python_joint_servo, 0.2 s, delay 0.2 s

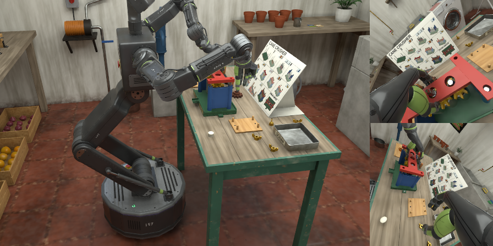R joints -46 96 71 89 120 -90 -42, 396 -441 1059, -2 0 -100, 61 80 -1, 44, tips 15 17 124, 24 77 125, 6 76 125, -10 40 66, -21 39 60. L joints 126 2 -105 107 84 -75 104, 400 -90 988, -1 1 -100, -100 4 1, 46, tips 15 -17 124, 23 -77 125, 6 -78 125, -10 -43 56, -22 -42 51. Torso joints 340. Base. Camera -100 -1620 1615, 19 84 -50, 98 -22 0
right.servo_j([-0.795, 1.674, 1.243, 1.550, 2.102, -1.563, -0.725])
right.gripper.move(0.044)
right.move_thumb(0.015, 0.017, 0.124)
right.move_index(0.024, 0.077, 0.125)
right.move_middle(0.006, 0.076, 0.125)
right.move_ring(-0.010, 0.040, 0.066)
right.move_little(-0.021, 0.039, 0.060)
left.servo_j([2.197, 0.028, -1.834, 1.867, 1.473, -1.303, 1.821])
left.gripper.move(0.046)
left.move_thumb(0.015, -0.017, 0.124)
left.move_index(0.023, -0.077, 0.125)
left.move_middle(0.006, -0.078, 0.125)
left.move_ring(-0.010, -0.043, 0.056)
left.move_little(-0.022, -0.042, 0.051)
torso.move(0.340)
base.move(0.000, 0.000, 0.000)

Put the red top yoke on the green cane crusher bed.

right.gripper.move(0.045)
right.move_index(0.024, 0.076, 0.125)
right.move_middle(0.006, 0.077, 0.126)
right.move_ring(-0.010, 0.039, 0.066)
right.move_little(-0.020, 0.039, 0.060)
left.servo_j([2.163, 0.016, -1.864, 1.889, 1.424, -1.288, 1.866])
left.gripper.move(0.031)
left.move_thumb(0.017, -0.033, 0.121)
left.move_index(0.023, -0.069, 0.124)
left.move_middle(0.006, -0.070, 0.123)
left.move_ring(-0.011, -0.043, 0.056)
